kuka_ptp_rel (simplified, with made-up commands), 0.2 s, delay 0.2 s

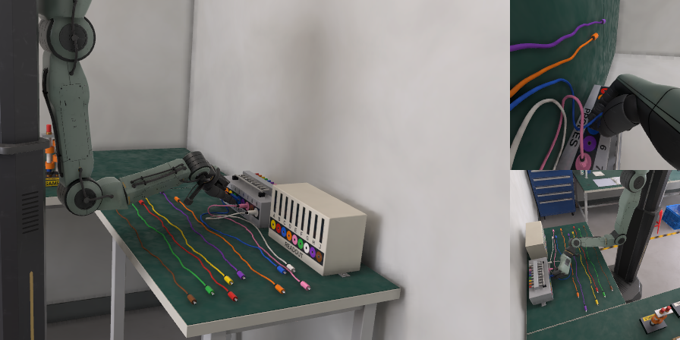R joints 22 -1 106 39 -56 -109, 635 -120 45, 69 -39 -60, 49 87 0, 0, tips 18 49 148, 23 60 149, 8 55 75, -14 52 67. Torso joints 640. Base. Camera -918 -1265 663, 80 54 -26, 58 -81 8

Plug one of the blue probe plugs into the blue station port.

PTP_REL {A1 0.08, A2 0.55, A3 -0.60, A4 0.09, A5 0.00, A6 -0.12}
